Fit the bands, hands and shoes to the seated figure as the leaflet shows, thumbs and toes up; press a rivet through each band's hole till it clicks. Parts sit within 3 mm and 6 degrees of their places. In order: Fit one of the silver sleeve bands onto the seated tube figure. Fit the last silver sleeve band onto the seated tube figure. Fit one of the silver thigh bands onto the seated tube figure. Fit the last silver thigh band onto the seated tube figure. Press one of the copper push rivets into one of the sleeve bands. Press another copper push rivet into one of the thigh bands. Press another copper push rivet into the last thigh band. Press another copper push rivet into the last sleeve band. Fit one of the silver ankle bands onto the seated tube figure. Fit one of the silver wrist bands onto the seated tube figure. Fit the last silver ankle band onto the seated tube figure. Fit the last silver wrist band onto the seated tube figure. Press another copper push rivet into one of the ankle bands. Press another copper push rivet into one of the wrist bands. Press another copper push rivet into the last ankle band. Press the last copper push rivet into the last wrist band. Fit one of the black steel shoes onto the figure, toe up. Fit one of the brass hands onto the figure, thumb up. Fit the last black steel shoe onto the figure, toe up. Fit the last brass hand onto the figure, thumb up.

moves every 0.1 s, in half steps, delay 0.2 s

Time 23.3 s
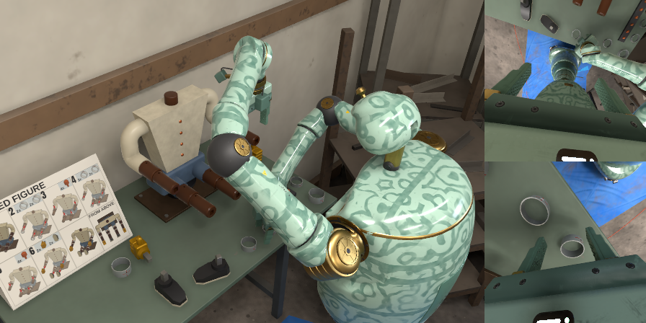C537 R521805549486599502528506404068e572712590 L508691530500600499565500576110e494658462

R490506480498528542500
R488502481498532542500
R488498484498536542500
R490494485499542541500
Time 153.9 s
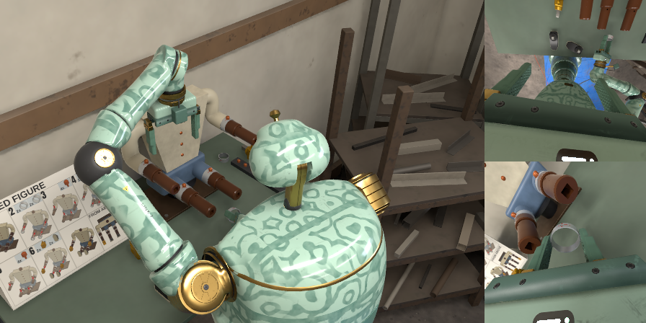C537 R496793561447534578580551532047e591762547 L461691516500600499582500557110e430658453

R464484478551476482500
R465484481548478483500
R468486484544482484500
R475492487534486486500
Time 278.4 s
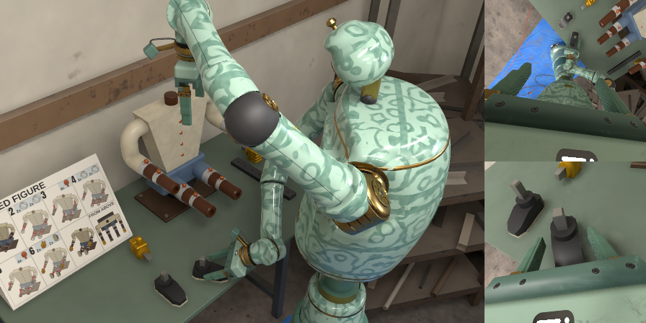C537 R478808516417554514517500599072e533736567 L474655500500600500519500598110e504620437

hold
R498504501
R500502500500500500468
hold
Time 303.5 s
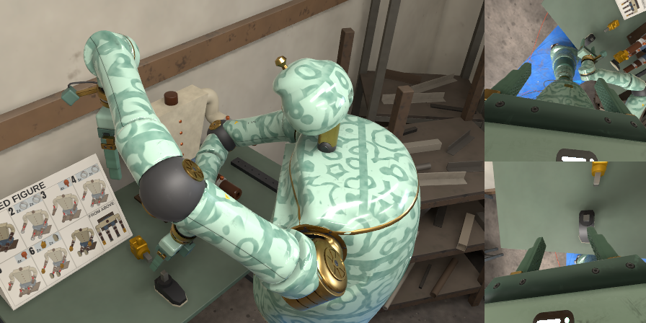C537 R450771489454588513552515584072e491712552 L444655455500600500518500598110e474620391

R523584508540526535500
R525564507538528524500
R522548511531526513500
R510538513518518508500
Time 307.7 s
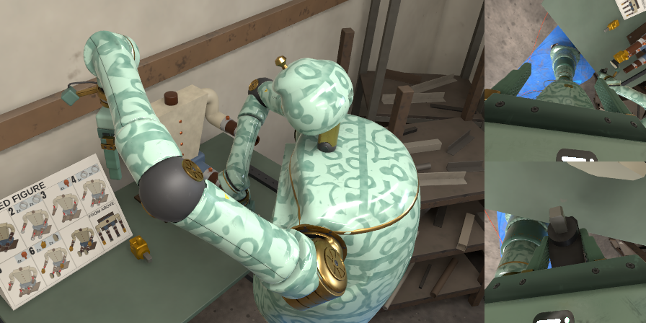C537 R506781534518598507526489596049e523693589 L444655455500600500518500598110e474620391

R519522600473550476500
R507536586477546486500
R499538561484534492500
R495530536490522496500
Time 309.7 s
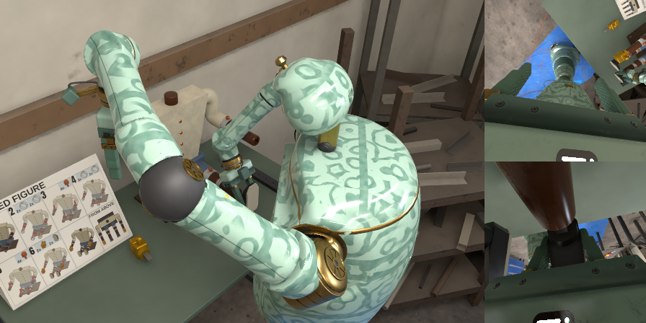C537 R510787568538585463570501572049e540689594 L444655455500600500518500598110e474620391

R492500507
R492500507
R492500507
R492500507
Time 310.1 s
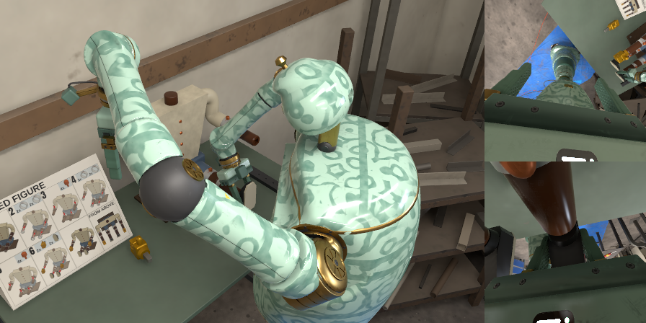C537 R508788570537585463570501572049e538689594 L444655455500600500518500598110e474620391

R492502507
R492502507
R492500507
R493500505
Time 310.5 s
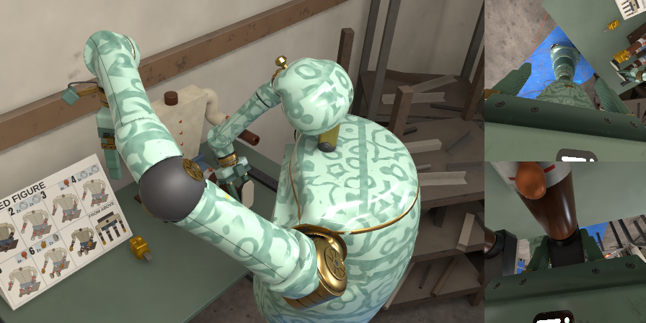C537 R506788572537585463570501572049e537690594 L444655455500600500518500598110e474620391

R495500504
hold
hold
R498502501
hold
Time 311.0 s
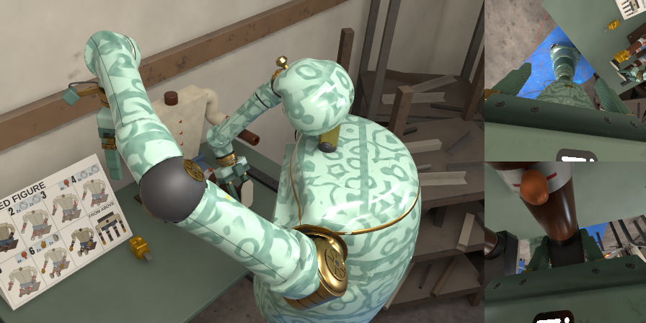C537 R506788572538585463570501572049e536690593 L445655455500600500518500598110e474620391

hold
hold
R498502501500500500523
hold
hold
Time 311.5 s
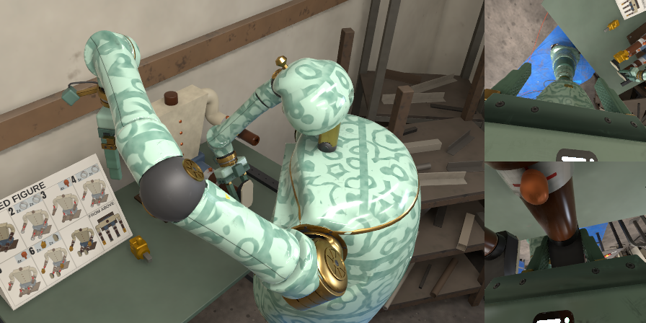C537 R506788572537585463570501572049e537690593 L445655455500600500518500598110e474620391

hold
R499496503
R489480511
R480462519
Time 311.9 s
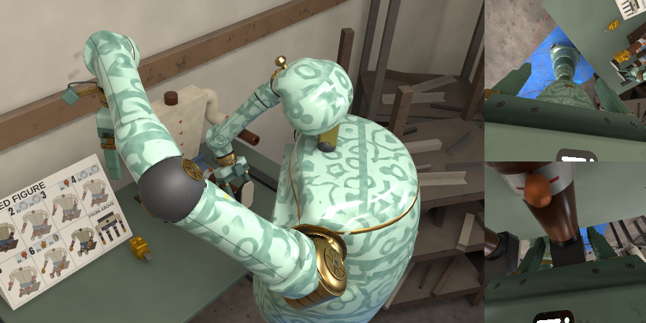C537 R505788573537585463570501572072e536690593 L444655455500600500518500598110e474620391

R477450522
R480456519
R489476511
hold
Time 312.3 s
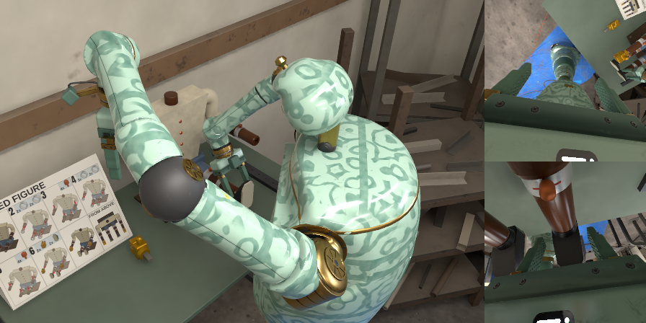C537 R501780576537585463570501572072e537687594 L444655455500600500518500598110e474620391

hold
hold
R489488494502496506500
R473472487505492513500
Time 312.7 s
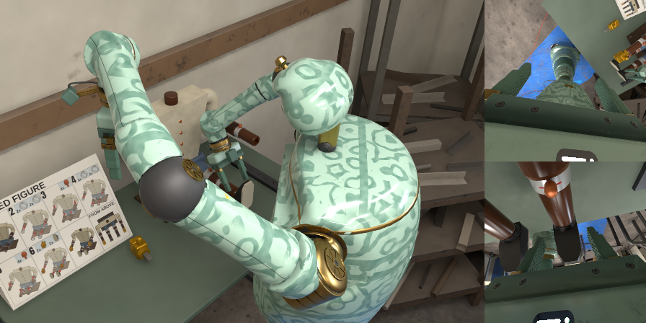C537 R500777578537585463570501572072e538686594 L444655455500600500518500598110e474620391

R457452479508488520500
R443436471511484526500
R433424467513480532500
R429420464514480535500
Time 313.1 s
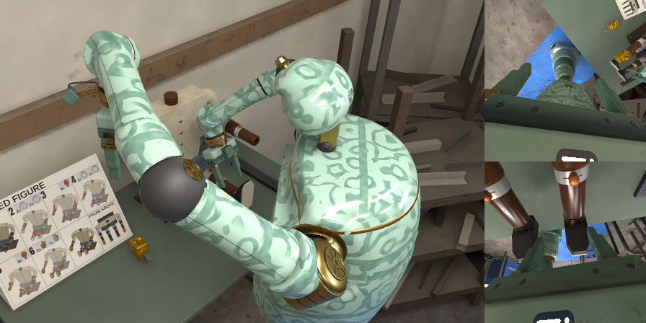C537 R493769574530590469564505577072e540684595 L444655455500600500518500598110e474620391

R429416462517480536500
R430414461518480538500
R430414459518480540500
R430412459518482540500e487474501
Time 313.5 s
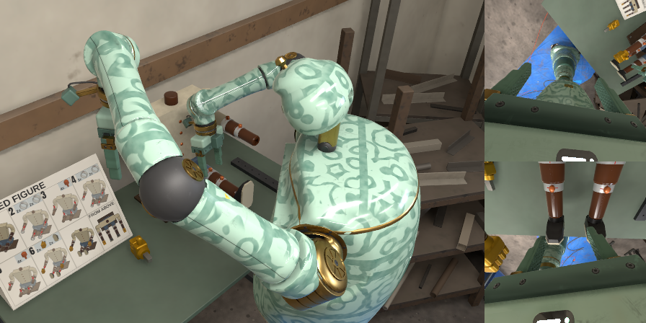C537 R478750567509598484550510586072e541679596 L444655455500600500518500598110e474620391

R431410459519482542500
R433408456520482544500
R434408455520482544500
R435406457520482544500
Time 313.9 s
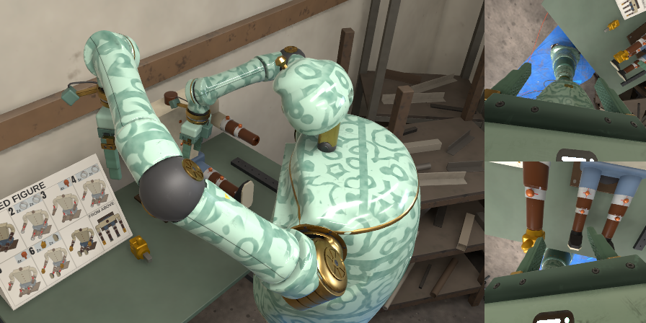C537 R463731558479598498534509594072e539674595 L444655455500600500518500598110e474620391

R440410459519484542500
R447420461518488538500
R459438469515490531500
R473458481511492521500
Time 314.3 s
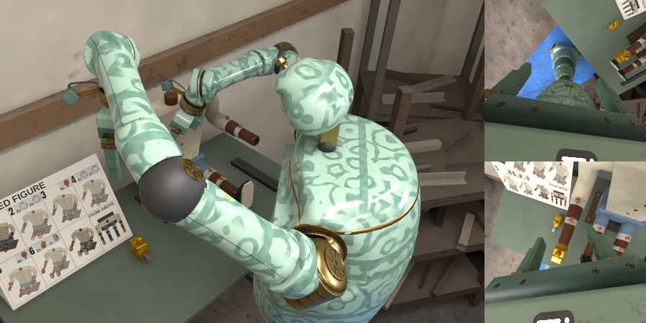C537 R450711549450586508520503598072e533671594 L444655455500600500518500598110e474620391

R487478490505496511500
hold
hold
R500504500
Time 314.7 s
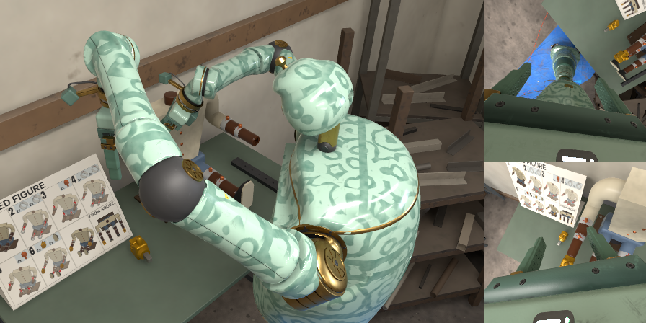C537 R445702545439578510516499599072e528669593 L444655455500600500518500598110e474620391

hold
B500500496
B500500489
B500500481
B500500473
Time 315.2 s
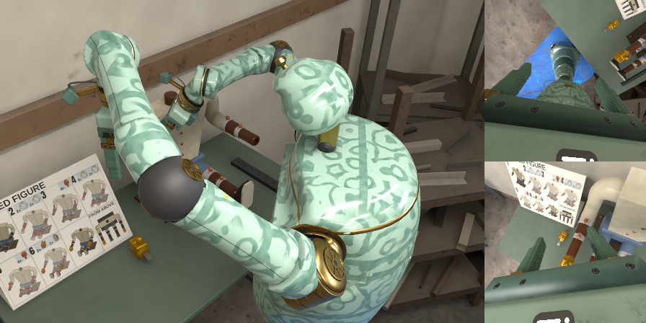C537 R446703546439578511517500599072e529669593 L444655455500600500519500598110e474620392

B500500465
B500500458
B500500451
B501500444
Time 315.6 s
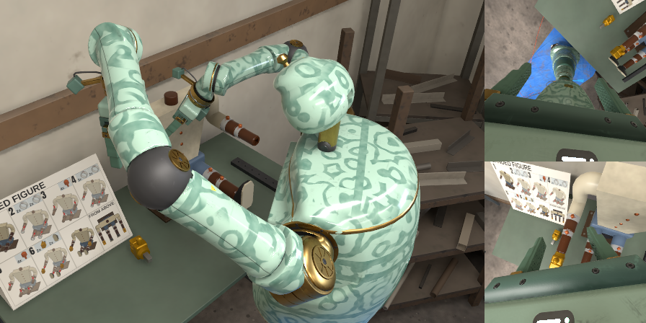C537 R454703555440578516526500597072e539669594 L445655465500600500527500596110e469620397

B501500439
B500500434
B500500429
B501500424
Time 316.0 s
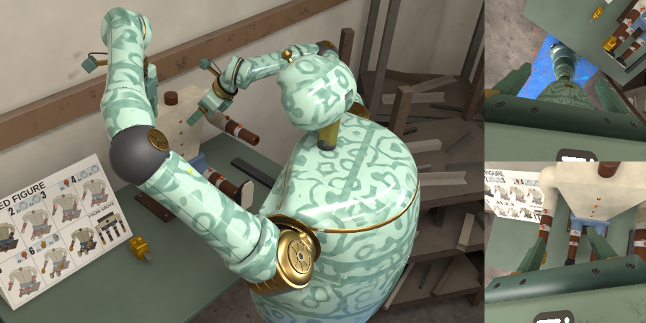C537 R472703569444578526542500591072e561669593 L447655482500600499543500590110e460620411

B501500421
B500499418
B500499417
B501500416
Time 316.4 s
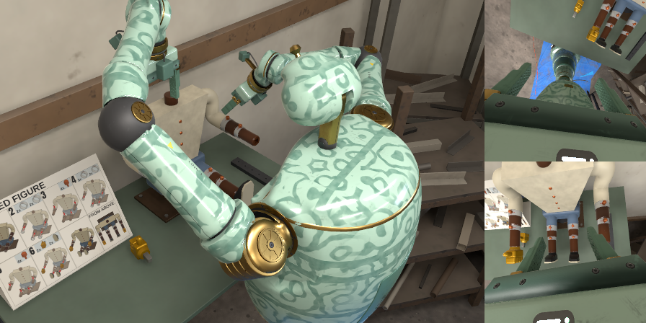C537 R499703584451578538561500579072e591669587 L455655504500600499563500578110e452620431

B501500416
B500500416
B500500417
B501500420
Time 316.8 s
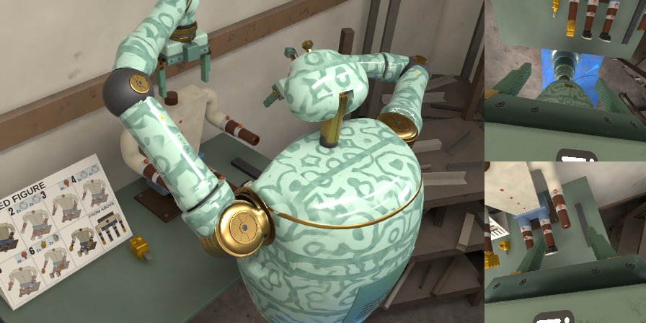C537 R532703592462578549579500561072e622669572 L470655526500600499580500560110e448620456

B501500423
B500500426
B500500431
B501500436
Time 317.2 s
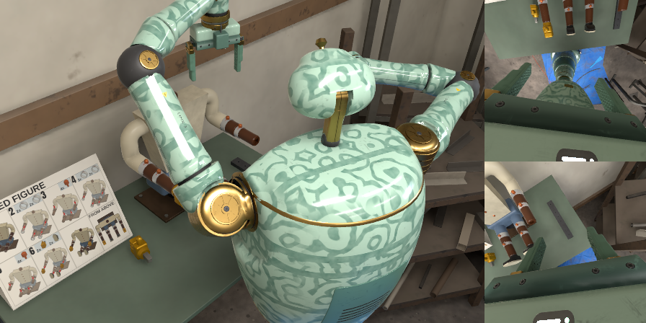C537 R564703592475578557591500541072e647669551 L488655542500600499592500539110e451620480

B501500442
B500499448
B500499455
B500500462
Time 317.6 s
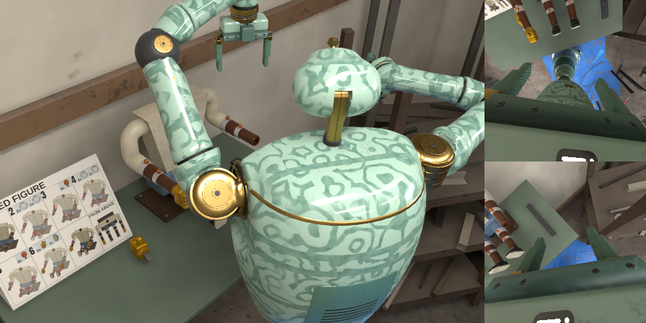C537 R588703586486578560597500523072e663669530 L505655552500600499598500521110e457620498

B500500469
B500500477
B500500485
B500500493
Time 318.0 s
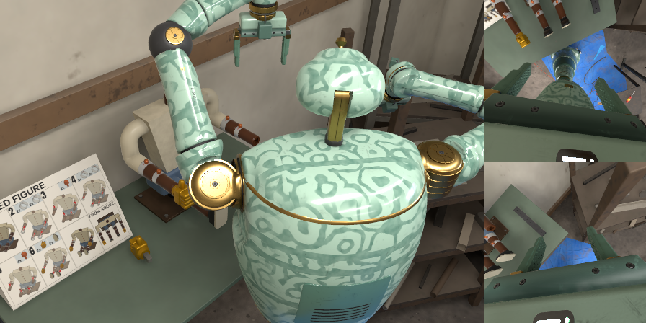C537 R602703581492578562599500513072e671669516 L515655556500600500599500511110e462620508

hold
hold
L493510495493492495500
L489520493487482489500
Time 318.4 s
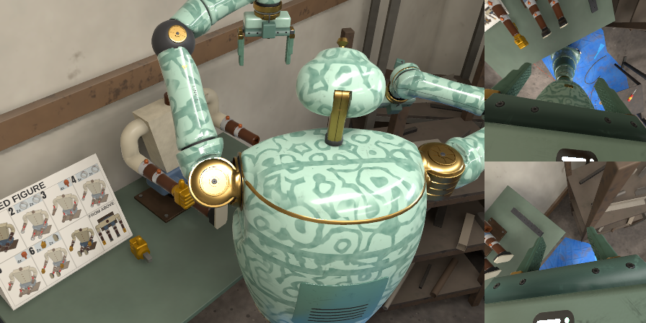C537 R605703580494578562599500511072e672669512 L517655556500600500600500509110e464620511

L483530490480472482500
L476538487473464477500
L472542487467460474500
L472542487463458472500
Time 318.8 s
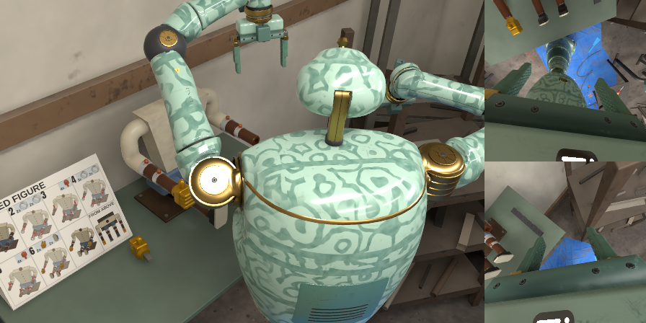C537 R605703580493578562599500511072e672669512 L514659555510599489597493525110e459624512

L472540487463456472500
L472540487463456474500
L472540487461458474500
L471540489459458475497
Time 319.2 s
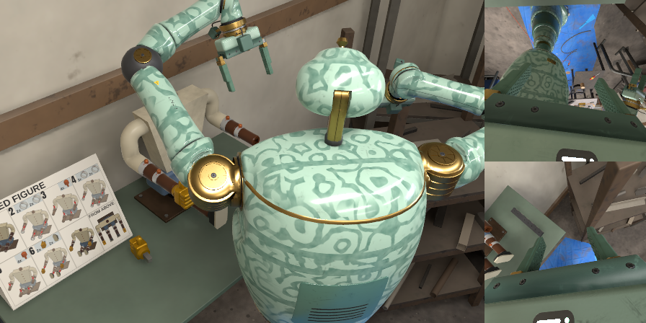C537 R604703580493578562599500511072e672669512 L508668552536589471581486557110e445637514

L471538491459458475500
L469536494461460476497
L469536494459460477500
L469536494459458477497e453546457
